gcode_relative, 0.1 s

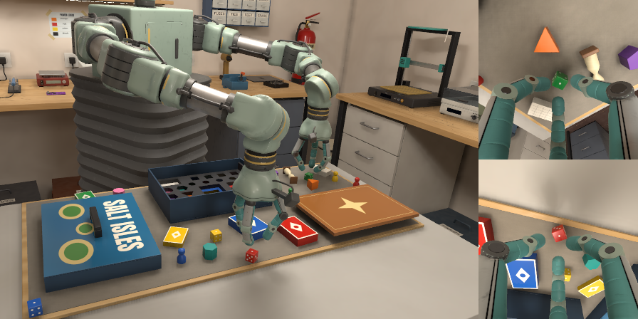R 630 -332 67, 0 0 -100, -74 -67 0, 29, tips 0 -28 146, 17 10 145, -17 10 145. L 565 127 56, 0 0 -100, -69 -72 0, 28, tips 0 27 146, 17 -10 145, -17 -10 145. Base. Camera 962 -971 501, -47 80 -36, 85 53 6

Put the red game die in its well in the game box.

T1 G91 G1 X0.0 Y0.0 Z0.0 A0.0 B0.0 C0.0 S22.8
T1 M100 (index) -1.1 -1.0 -0.7
T1 M100 (middle) 1.1 -1.1 -0.7
T2 G91 G1 X0.0 Y0.0 Z0.0 A0.0 B0.0 C0.0 S31.2
